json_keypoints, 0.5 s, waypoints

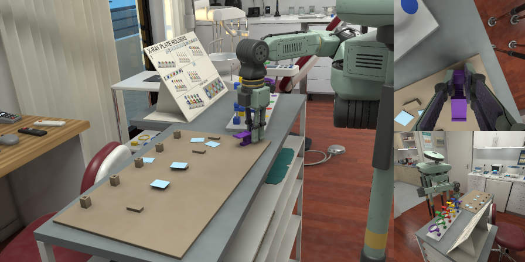R 509 43 30, 0 0 -100, -99 13 0, 17. Base. Camera -137 894 468, 67 -64 -37, -71 -70 -7
{"arm": {"points": [509.5, 43.3, 150.4, 527.8, 40.3, 30.4, 490.9, 45.3, 30.4]}, "base": [0.0, 0.0, 0.000]}

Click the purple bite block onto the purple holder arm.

{"arm": {"points": [520.5, 29.0, 293.4, 532.8, 21.1, 173.4, 507.3, 35.9, 173.4]}, "base": [-0.2, -0.2, 0.000]}
